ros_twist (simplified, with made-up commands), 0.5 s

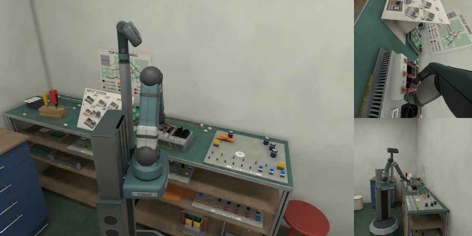R 105 472 102, 42 28 -87, -46 89 7, 8, tips 15 30 125, 15 63 126, 7 44 74. Base. Camera 180 -843 867, 1 89 -45, 100 1 4

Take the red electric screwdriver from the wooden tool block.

twist: {linear: {x: -0.001, y: -0.001, z: 0.041}, angular: {x: 0.00, y: 0.00, z: 0.00}}
gripper: {position: 0.008}
thumb: {thumb_x: 0.000, thumb_y: 0.000, thumb_z: 0.000}
index: {index_x: 0.000, index_y: 0.002, index_z: 0.000}
middle: {middle_x: 0.000, middle_y: 0.000, middle_z: 0.002}
cmd_vel: {linear: {x: 0.000, y: 0.000}, angular: {z: 0.000}}
